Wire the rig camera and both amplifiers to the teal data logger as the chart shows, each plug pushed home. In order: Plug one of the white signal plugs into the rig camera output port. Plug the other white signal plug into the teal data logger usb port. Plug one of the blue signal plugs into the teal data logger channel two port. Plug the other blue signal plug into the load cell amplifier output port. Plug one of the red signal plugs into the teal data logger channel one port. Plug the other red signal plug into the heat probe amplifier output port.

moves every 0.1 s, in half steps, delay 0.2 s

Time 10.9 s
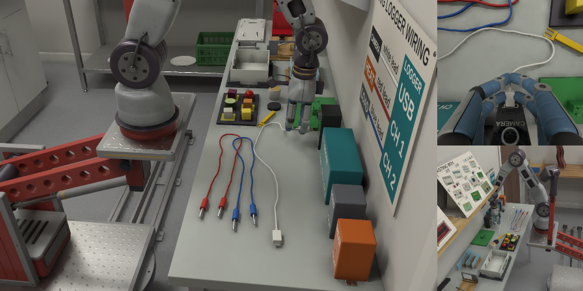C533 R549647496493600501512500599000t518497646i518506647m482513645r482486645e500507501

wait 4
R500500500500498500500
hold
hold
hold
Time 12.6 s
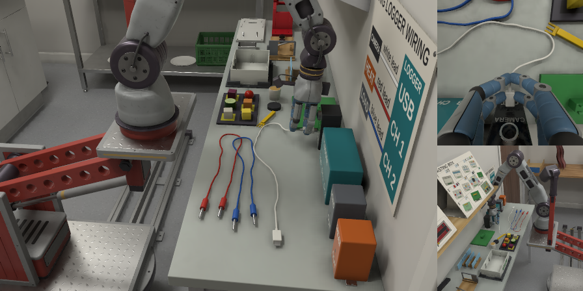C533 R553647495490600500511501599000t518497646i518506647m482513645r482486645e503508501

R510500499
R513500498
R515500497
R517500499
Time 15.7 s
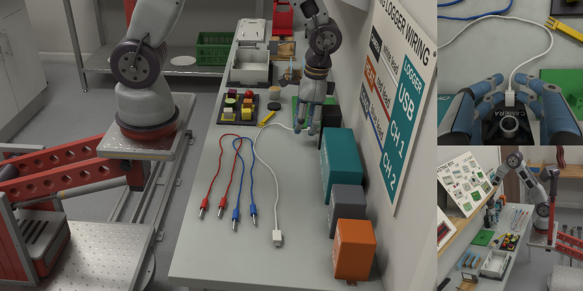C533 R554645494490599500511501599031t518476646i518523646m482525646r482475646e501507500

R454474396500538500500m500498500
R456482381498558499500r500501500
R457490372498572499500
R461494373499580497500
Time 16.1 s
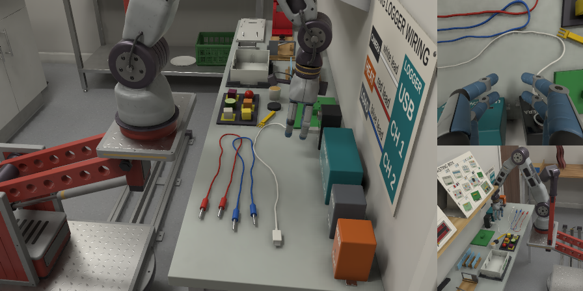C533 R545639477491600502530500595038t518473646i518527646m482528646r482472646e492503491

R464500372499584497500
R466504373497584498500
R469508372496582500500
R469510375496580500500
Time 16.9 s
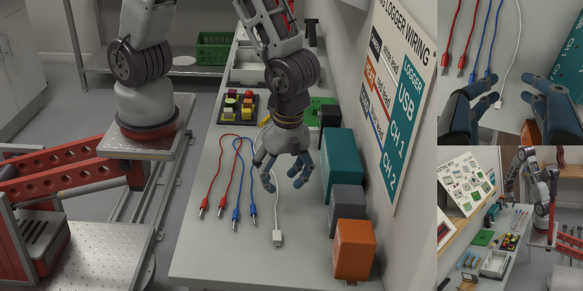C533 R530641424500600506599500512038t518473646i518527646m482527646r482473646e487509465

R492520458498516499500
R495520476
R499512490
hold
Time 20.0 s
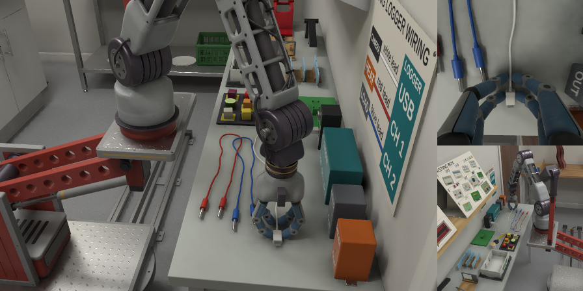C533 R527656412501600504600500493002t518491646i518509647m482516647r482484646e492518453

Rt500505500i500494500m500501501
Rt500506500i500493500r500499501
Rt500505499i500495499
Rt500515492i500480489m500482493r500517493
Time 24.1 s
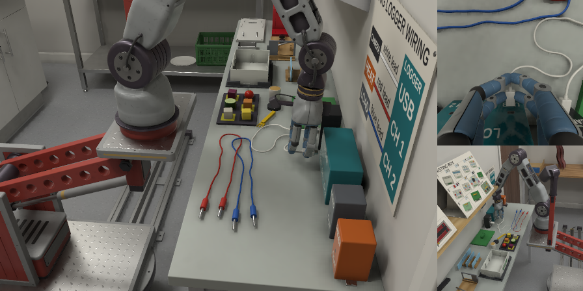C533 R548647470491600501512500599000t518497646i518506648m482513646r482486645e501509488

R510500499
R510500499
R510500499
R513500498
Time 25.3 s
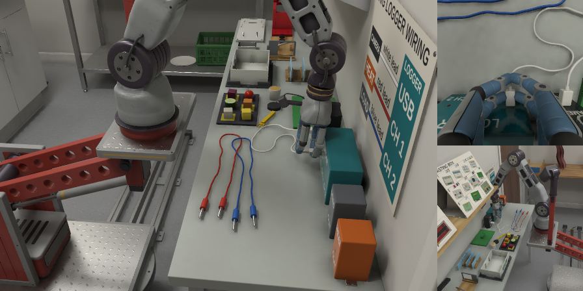C533 R552647469490600501512500599000t518497646i518506648m482513645r482486645e504510488

R523500497
R500502500500500500500
R500502500499500497500
hold
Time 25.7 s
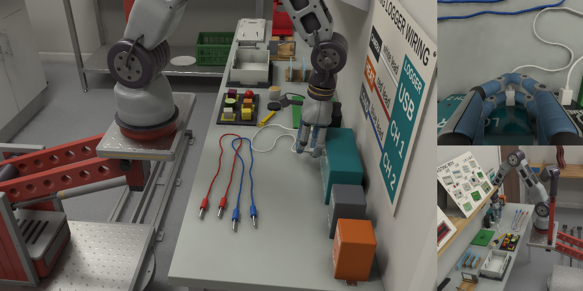C533 R552647469490599501512500599000t518497646i518506648m482513646r482486645e503510488

hold
R503502499500500500500
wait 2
R500502500
R497502501
hold
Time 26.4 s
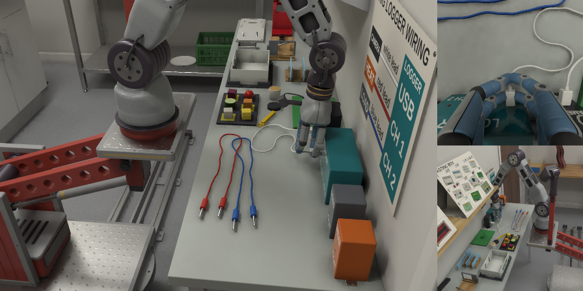C533 R552647469491600501512500599000t518497646i518506648m482514646r482486645e503510488

hold
R497500501500500500500
hold
hold
R500502500t500529479i500456465m500460473r500540473
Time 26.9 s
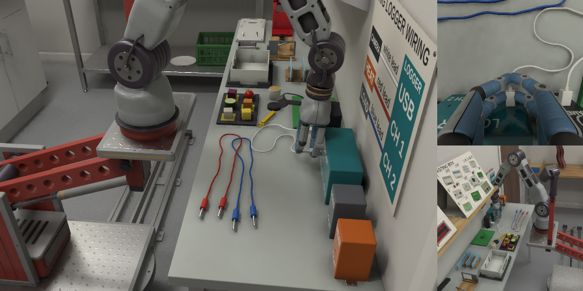C533 R552647469491600501512500599000t518497646i518506648m482514646r482486645e503510488

Rt500518487i500468477m500470483r500530483
Rt500495497i500496494m500493496r500507496
R500498500t500480501i500518499m500511501r500489501
R490488497t500478501i500522500m500514501r500486501
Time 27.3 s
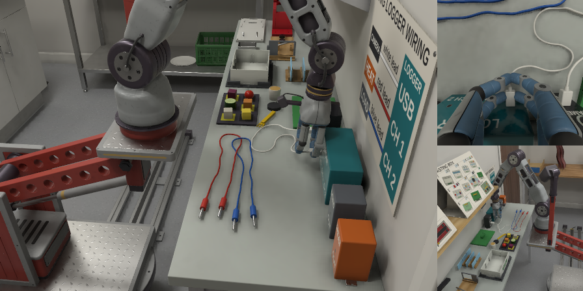C533 R552647469491600501512500599000t518495645i518505646m482514646r482486645e503510488

R476476493500504500500m500515501r500485501
R456466476500518500500m500508501r500492501
R440464455499536497500m500502500r500498500
R435472441499558497500
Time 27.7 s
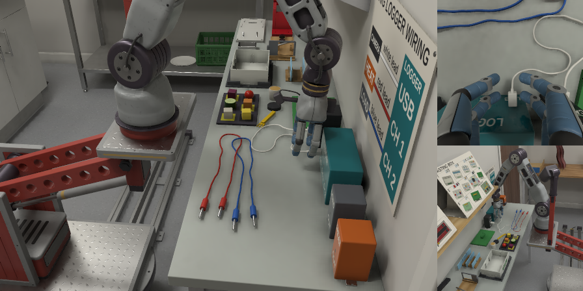C533 R547643467491600501517500598036t518474646i518526646m482528647r482472646e497507488

R436482435498574499500
R440492432500582500500r500501500
R445496435498582499500
R450504435498580499500
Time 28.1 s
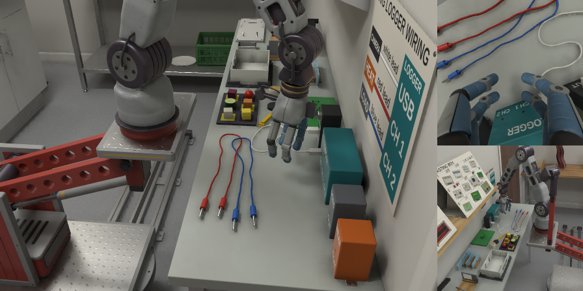C533 R533638454495600505563500577038t518473646i518527646m482528646r482472646e486503483

R452506437498578499500
R456510437497570501500
R459514443497562501500
R465520449497550501500
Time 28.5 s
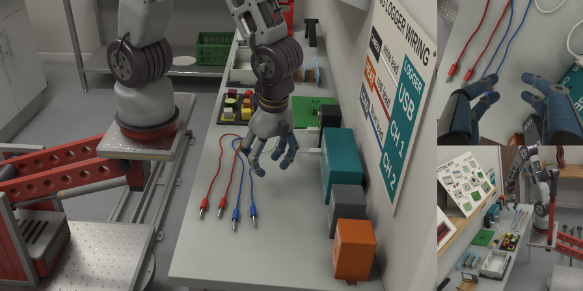C533 R523639440498600506595500531038t518473646i518527646m482528646r482473646e481502477

R470524457497538501500
R481524470497524501500
R489522484498512499500
R497514494
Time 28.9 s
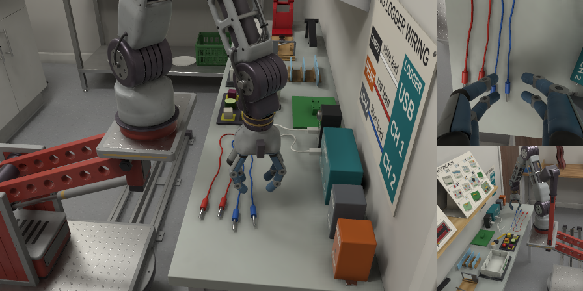C533 R517644431500600505600500501038t518473646i518527646m482528646r482473646e481505470

hold
hold
hold
hold
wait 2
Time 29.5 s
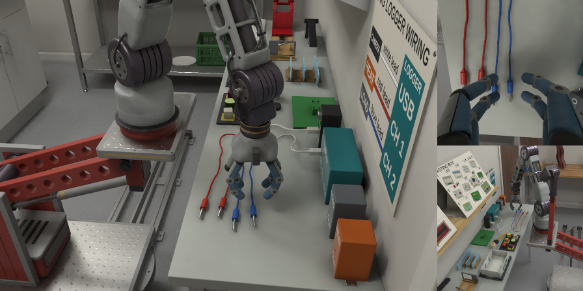C533 R516646430500600504600500500038t518473646i518527646m482528646r482473646e481505469

R501510503t500503500i500497500m500497500r500503500
R501518503t500504500i500496500m500495500r500504500
R501522503t500504500i500496500r500504500
R499522502t500504500i500496500m500495500r500504500
R499524502t500504500i500496500m500495500r500504500
R500524500t500504500i500496500r500504500
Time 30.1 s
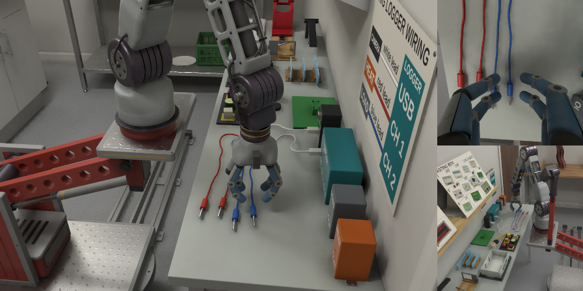C533 R516650431500600504600500500030t518477646i518524646m482523646r482477646e484507466

R500522500i500496499m500496499r500504499
R500522500500502500500t500510497i500485495m500485495r500515495
R500520500t500501500i500499500m500499500r500501500
R500514500t500505498i500494498m500493498r500506498
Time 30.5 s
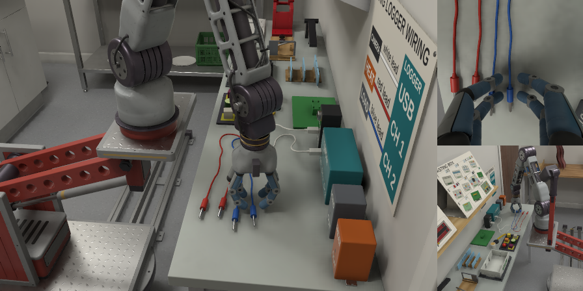C533 R516655431500600504600500500021t518482646i518519646m482518646r482481646e486510463

Rt500495502i500506503m500507503r500493503
R500504500
Rm500507502r500493503
hold
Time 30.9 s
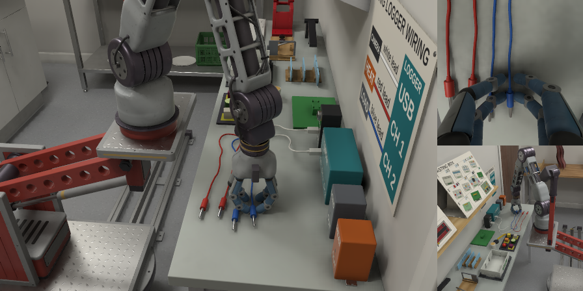C533 R516657431500600504600500499014t518484646i518515645m482514645r482485645e487511462

Rm500507502r500493503
Rm500506502r500493503
Rt500502500i500498500m500502502r500497502
Rt500505500i500495500m500497501r500502501
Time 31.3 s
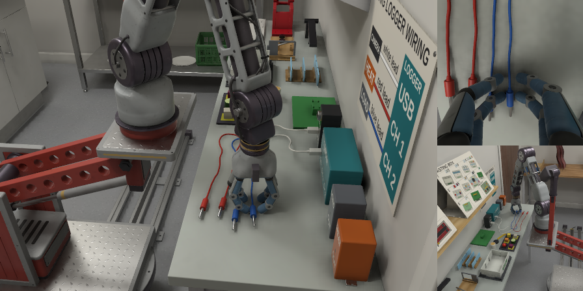C533 R516657431500600504600500499020t518482647i518518647m482517646r482484646e487510462

Rt500505500r500503501
R499504502t500505500i500495500m500496500r500504500
Rt500505500i500495500m500495500r500505500
Rt500505500i500495500m500495500r500505500
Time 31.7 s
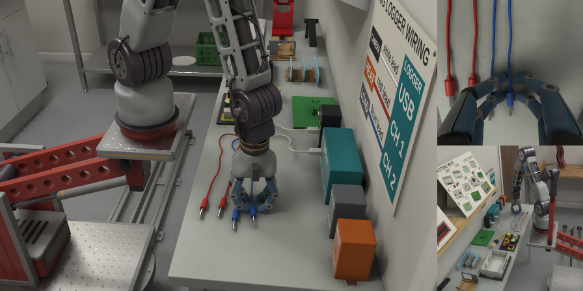C533 R516656431500600504600500499010t518487647i518513647m482516647r482485647e487510463

Rt500505500i500495500m500495500r500499500
Rt500505500i500495500m500500499r500499500
R500506500t500505500i500495500m500501500
Rt500506500i500494500m500501500
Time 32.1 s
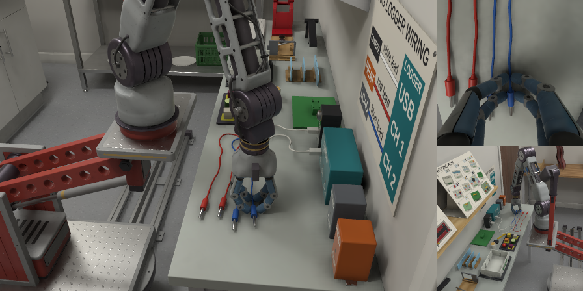C533 R516656431500600504600500499000t518492647i518509647m482514647r482486647e487510463

Rt500507499i500493499
Ri500492499
Rt500507497i500491496m500494498r500505498
Rt500511495i500485493m500487496r500512496
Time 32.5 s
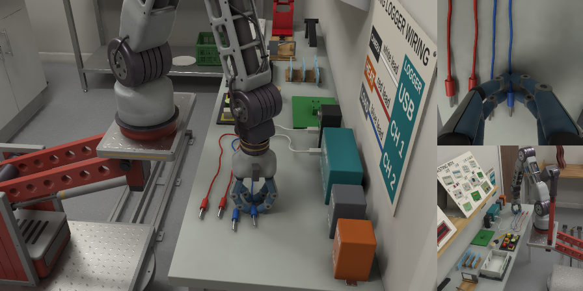C533 R516656431500600504600500499000t518494648i518508648m482515647r482486647e487510462

Rt500515492i500479489m500482493r500518493
Rt500515492m500483493r500517493
hold
hold
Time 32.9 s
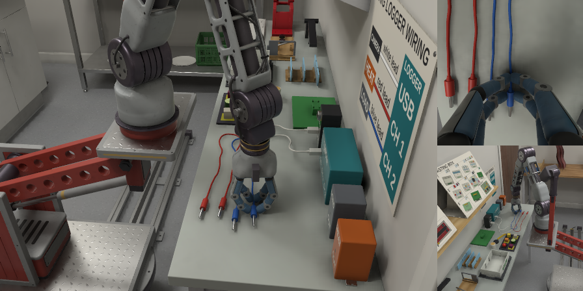C533 R516656431501600504600500499000t518496647i518507648m482512646r482488646e487510462

R499490502
R501474503501494503500
R504458505500476500500
R508452507500454500500
R514450511502436501500
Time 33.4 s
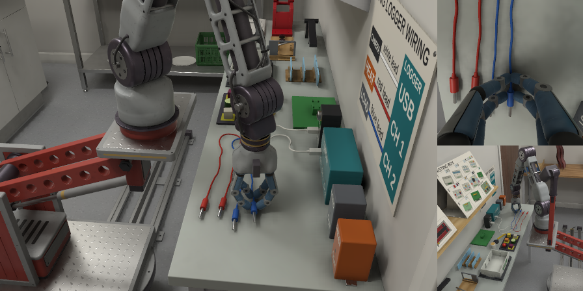C533 R517652431500600504600500507000t518496647i518507648m482512646r482488646e485508466

R521454515502426501500
R529462522502420501500
R536476526502420501500
R540492526501422503500
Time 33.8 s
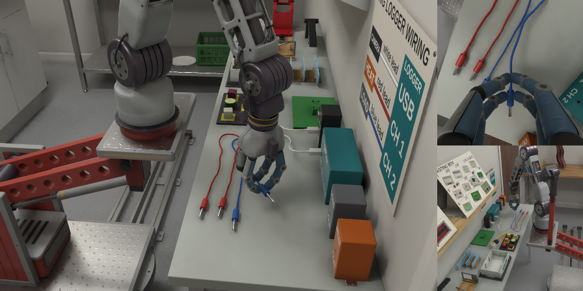C533 R521642435497600504583500556000t518496647i518507648m482512646r482488646e482504473

R541502524500424500500
R539512521500432500500
R535518516500442500500
R533522510502452501500
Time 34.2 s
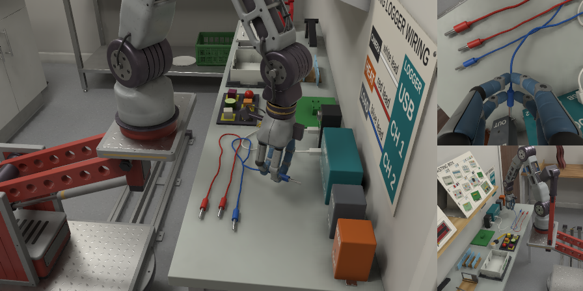C533 R529642440494600502541500591000t518496647i518507648m482512646r482488646e487505476

R528520507500462500500
R524520503500476500500
R518516501500488500500
R512510500
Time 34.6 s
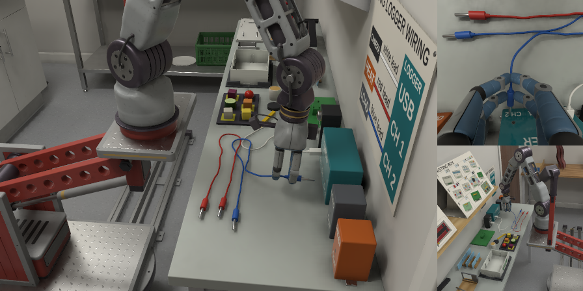C533 R535646441493600501513500599000t518496647i518507648m482512646r482488646e493508475

hold
hold
hold
hold
hold
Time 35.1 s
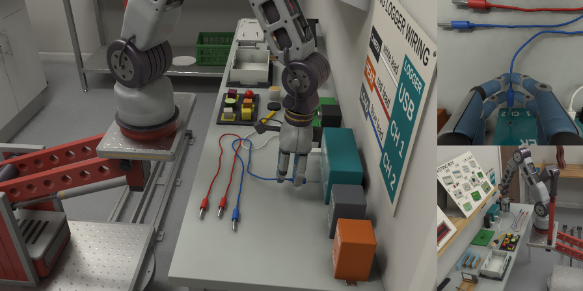C533 R537647441493600501512500599000t518496647i518507648m482512646r482488646e495509474

hold
R501500498t500521488i500469482m500473486r500527486
R505500499499498497500t500530479i500458468m500461474r500539474
R509502496499496497500t500532477i500456465m500459471r500541471
R511502497501494498500m500459471
R511502497
R511500497498498499500
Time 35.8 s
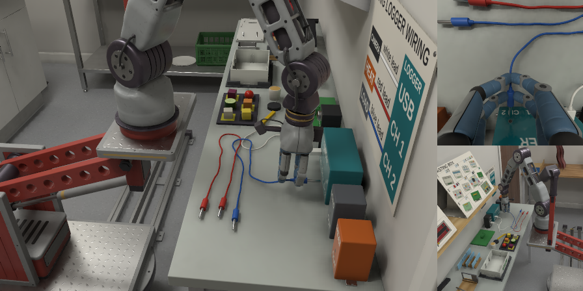C533 R538648441495600500510500600000t518497646i518506647m482512646r482489646e495510474

R513500498
R512498500
R510500499
R510500499
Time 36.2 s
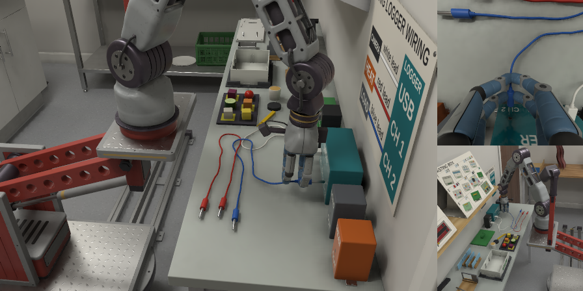C533 R541648440495600500508500600000t518498646i518506647m482512646r482489646e496510474

R512500500
R512500500
R513502498
R514500496
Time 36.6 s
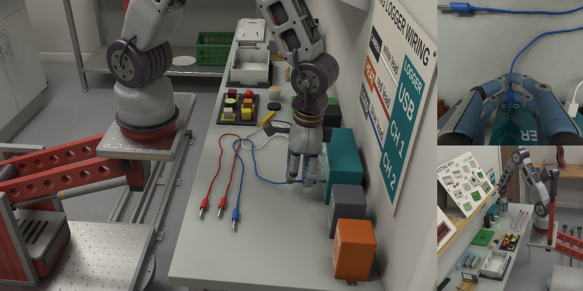C533 R543647440495600500508500600000t518498646i518506647m482511646r482489646e498511473

R516500496
R520500498
R523500497
R521500496
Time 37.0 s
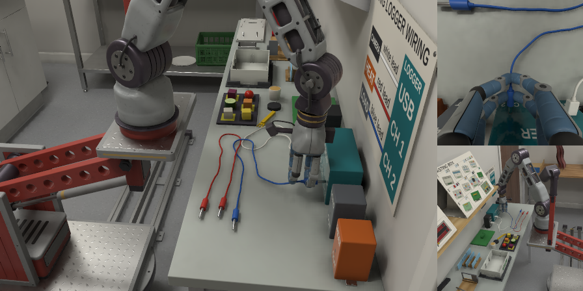C533 R544648440494600500508500600000t518498646i518506647m482512646r482489646e499511473

R521500496
R525502496
R500502500500500500500
hold
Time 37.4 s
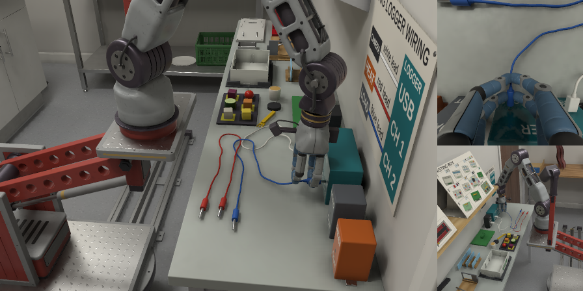C533 R546647440494600500509500600000t518498646i518506647m482511646r482489646e500512473

hold
hold
hold
hold
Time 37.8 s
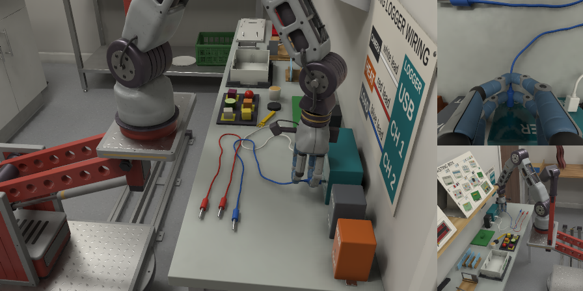C533 R545647440494600500509500600000t518498646i518506647m482511646r482489646e499512473

R497504501499500497500
R495504501
R495502501
hold
hold
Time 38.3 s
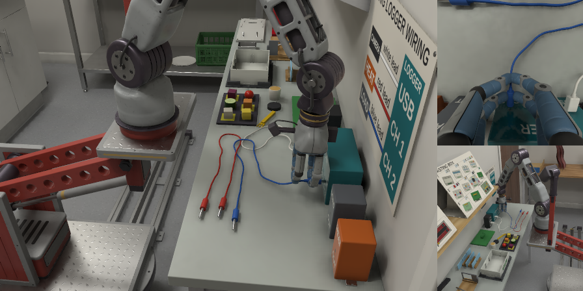C533 R545647440496600500509500600000t518498646i518506647m482511646r482489646e498511473

R496504500
R496504500502498501500
hold
R498504499500498500500
R503504499
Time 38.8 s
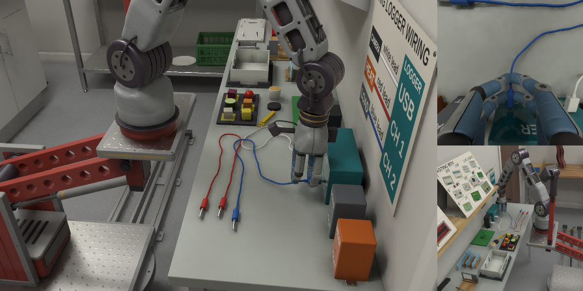C533 R545647440496600501508500600000t518498646i518506647m482511646r482489646e498511473

R507504500
R510504499
R513504498
R515502497
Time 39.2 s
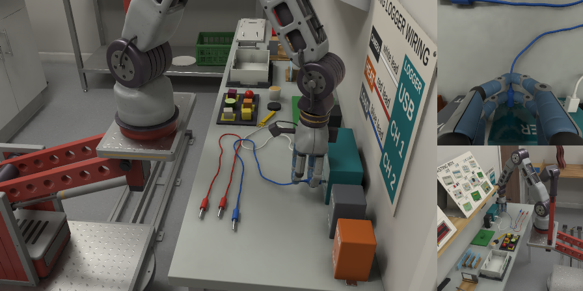C533 R545647440495600501508500600000t518498646i518506647m482511646r482489646e499512473

R518502497
R523504497
R525504496
R526502495
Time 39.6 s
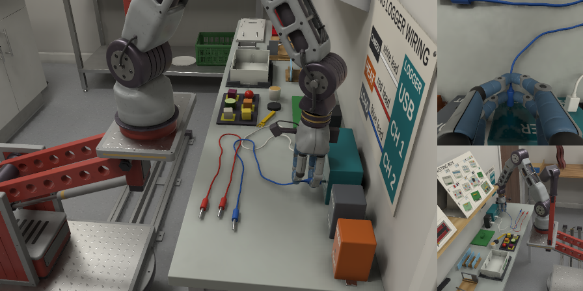C533 R546647440494600501508500600000t518498646i518506647m482511646r482489646e499512473

R528502496
R525504496
R518504497i500456465
R517504499
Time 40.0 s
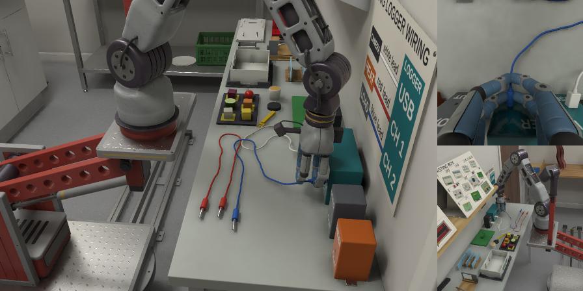C533 R548647439495600501508500600000t518498646i518506647m482511646r482489646e500513473

R520504498
R523504497
R525504496
R527504497
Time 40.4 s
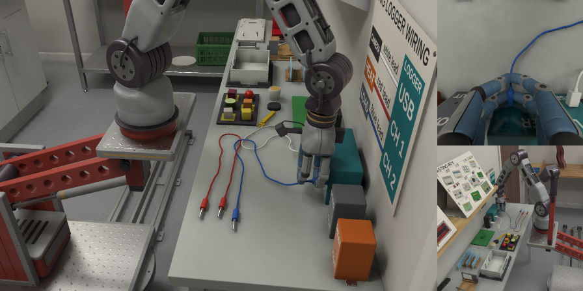C533 R549647439494600501508500600000t518498646i518506647m482511646r482489646e501513473

R530504497
R503502499500500500500
R498502499499500497500
hold
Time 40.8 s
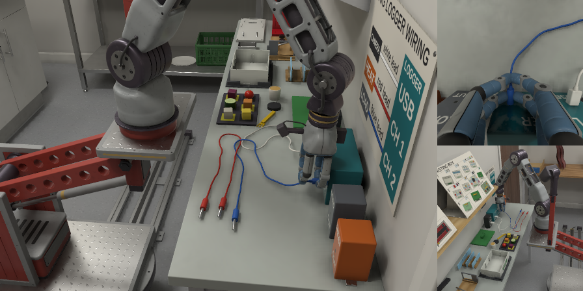C533 R549647439494600501508500600000t518498646i518506647m482511646r482489646e501513473

hold
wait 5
R500504500
R497504501
hold
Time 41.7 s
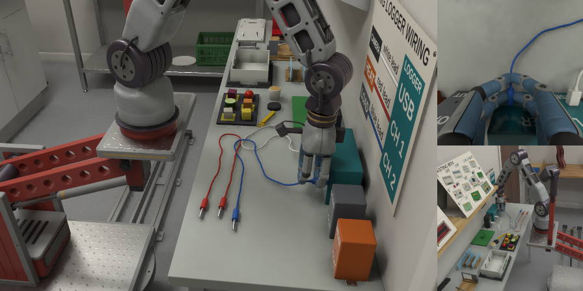C533 R549647439495600501508500600000t518498646i518506647m482511646r482489646e500513473

hold
Rt500526482i500460470m500463476r500537476
R500504500t500507493i500481487m500482490r500518490
Rt500484499i500510497m500506499r500494499
R498502499t500480501i500521500m500515501r500484501
R487490499t500478501i500525501m500517501r500482501
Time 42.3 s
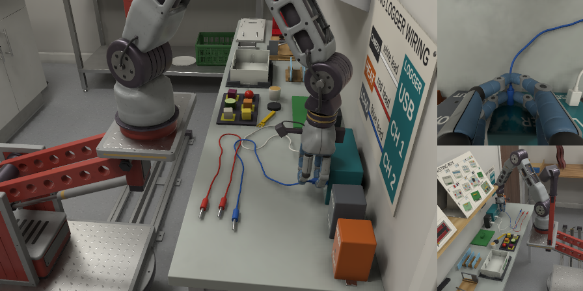C533 R549647439495600501508500600000t518494645i518506645m482512645r482488645e500513473

R472474500500504500500t500487502m500514502
R452466495501524498500t500494500i500507500m500506500r500495500
R437466488501550498500t500499500i500500501m500501500
R431472483500570500500i500498500m500499500r500502500
